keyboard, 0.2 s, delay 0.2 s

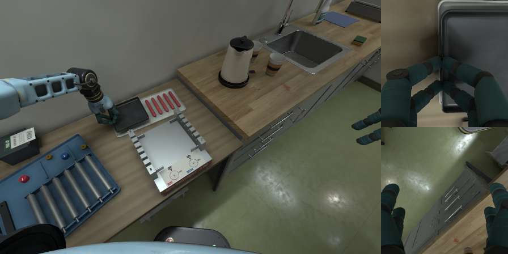R 408 275 168, 0 100 0, -96 0 29, 112, tips 19 -66 131, 19 66 131, -19 66 131, -19 -66 131. L -347 571 457, 5 100 3, 87 -6 49, 0, tips 19 2 129, 19 -9 130, -19 -9 130, -19 3 129. Base. Camera 1346, 0 81 59, 100 0 0

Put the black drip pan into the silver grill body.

L> r3
